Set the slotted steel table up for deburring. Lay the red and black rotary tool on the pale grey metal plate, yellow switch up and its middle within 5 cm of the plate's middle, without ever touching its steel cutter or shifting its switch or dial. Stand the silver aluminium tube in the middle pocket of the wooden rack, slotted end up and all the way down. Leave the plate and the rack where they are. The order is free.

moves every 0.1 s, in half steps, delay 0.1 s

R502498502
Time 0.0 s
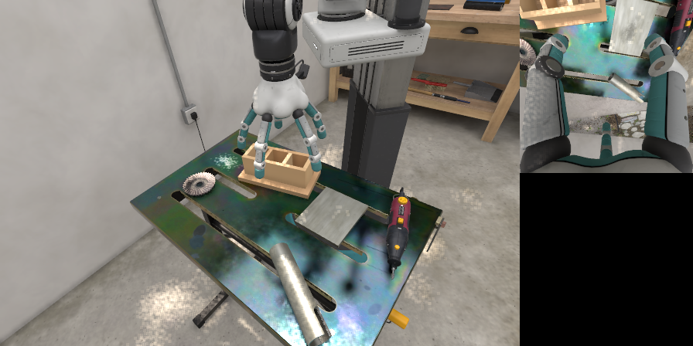C541 R502587365500600500506500400158t500410647i585472647m553573647r447573647l415472647e534465442

Ri502499499l498499499
Ri510497495l490497495
Ri519494489l481494489
Ri518494489l482494489
Ri516495489l484495489
Ri512496491l488496491
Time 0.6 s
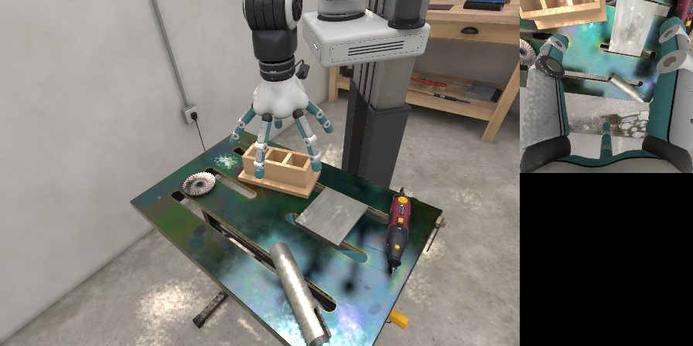C541 R502587365500600500506500400158t500410647i603466637m553573647r447573647l397466637e534465442

hold
hold
R504498503
R516504501t500504500m498497500r502497500
R535510498500496500500t500507500m496494500r504494500
R564522493500484500500t500510500m494492500r506492500
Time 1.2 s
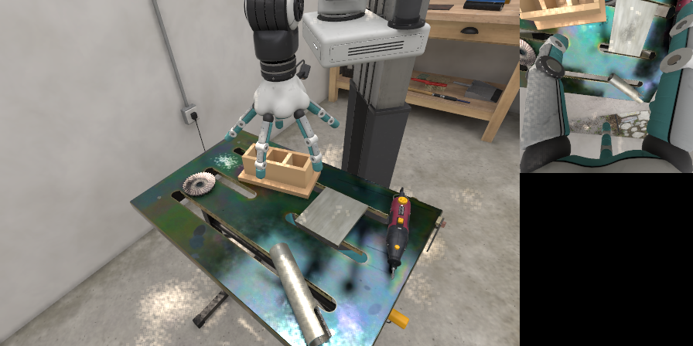C541 R503587365500600500506500400158t500411647i613463629m552572647r448572647l387463629e535465442

R591532487498472500500t500510500m494492500r506492500
R606538486498460500500t500509500m494492500r506492500
R608538486500450500500t500507500m494492500r506492500
R610538489500446500500t500505500m494491500r506491500
R610538487500446500500t500505500m494491500r506491500
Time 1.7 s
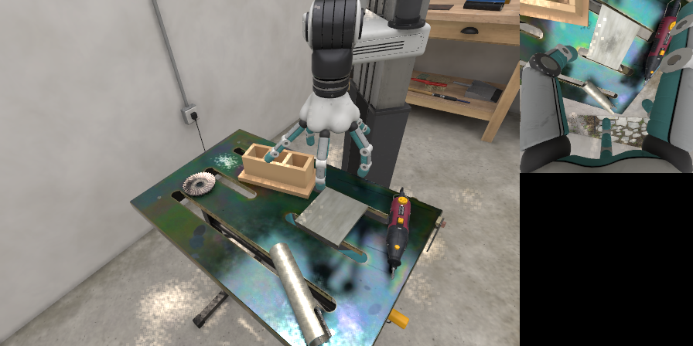C541 R526596361500600500535500406130t500426647i613463629m543559647r457559647l387463629e544467437

R608540486500446500500t500506500m494491500r506491500
R606544486498444500500t500507500m493491500r507491500
R602550487498444498500t500508500m494492500r506492500
R595558488500448498500t500508500m497497500r503497500
R579570491500458500500t500508500m498497500r502497500
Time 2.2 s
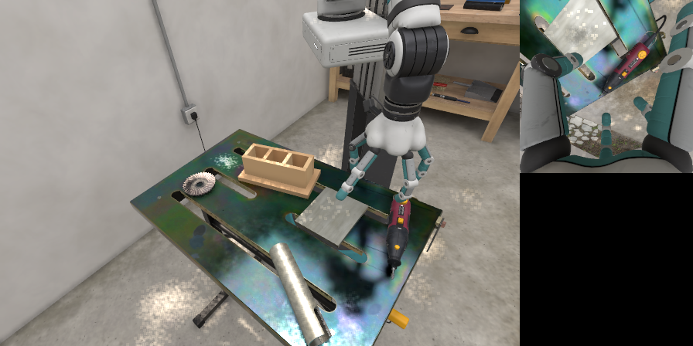C541 R556608356499600500577500437102t500436647i613463629m533546647r467546647l387463629e557473429

R558578494498470500500t500508500
R531566497498484498500t500505499i499501501m495492499r505492499l501501501
R508544501t500500499i500501500m499499500r501499500l500501500
R500520502t500501500i500500499l500500499
Ri501499499m502503500r498503500l499499499
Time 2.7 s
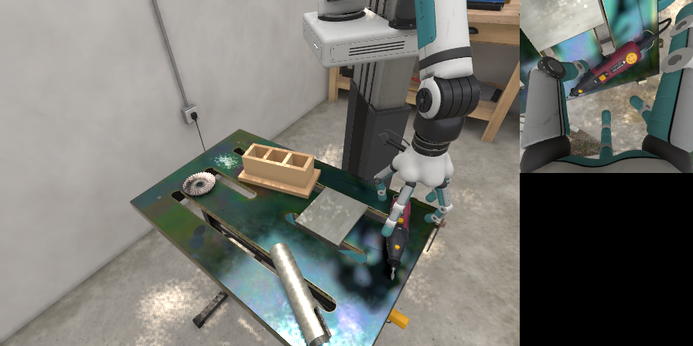C541 R569626354500600500590500457086t500446646i612464630m529540647r471540647l388464630e563485421

hold
hold
hold
hold
R497496504
hold
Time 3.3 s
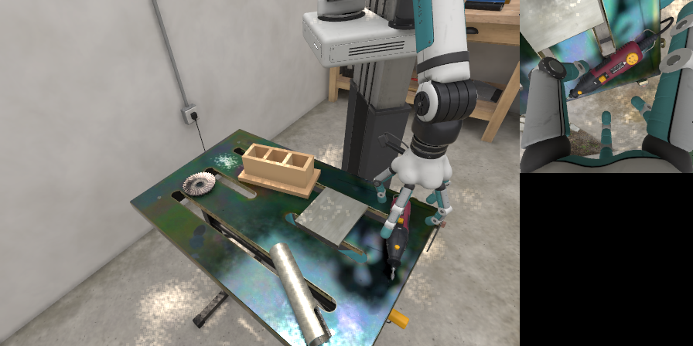C541 R569627354500600500590500457090t500447647i613463629m531543647r469543647l387463629e563485420

hold
hold
R498510502t500504500m498497500r502497500
R498526502500498500500t500507500m496494500r504494500
R498548502t500510500m494492500r506492500
R500564502t500511500m493491500r507491500
